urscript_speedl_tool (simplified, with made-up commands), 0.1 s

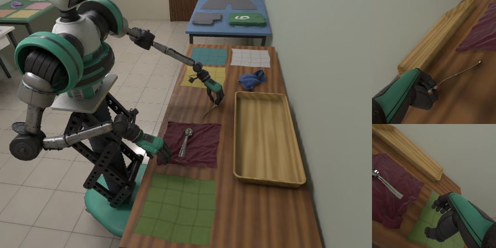R -137 778 685, 9 100 -1, 98 -9 -15, 50, tips 15 14 124, 21 79 125, 4 79 125, -13 80 122, -28 81 110. L 137 878 1189, 8 100 -5, -83 9 55, 1, tips 16 -43 121, 21 -59 125, 4 -59 124, -12 -63 121, -28 -59 109. Base. Camera 1680, -2 66 75, 100 3 0

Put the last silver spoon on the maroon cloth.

right: speedl(in_tool([0.000, 0.000, 0.000, 0.00, 0.00, 0.00]), a=5)
right: rq_move(123)
right: set_thumb([0.000, 0.000, 0.000])
right: set_index([0.000, 0.000, 0.000])
right: set_middle([0.000, 0.000, 0.000])
right: set_ring([0.000, 0.000, 0.000])
right: set_little([0.000, 0.000, 0.000])
left: speedl(in_tool([-0.002, -0.003, -0.014, 0.06, -0.01, -0.01]), a=5)
left: rq_move(255)
left: set_thumb([0.000, 0.000, 0.000])
left: set_index([0.000, 0.000, 0.000])
left: set_middle([0.000, 0.000, 0.000])
left: set_ring([0.000, 0.000, 0.000])
left: set_little([0.000, 0.000, 0.000])
set_base([0.000, 0.000, 0.00])
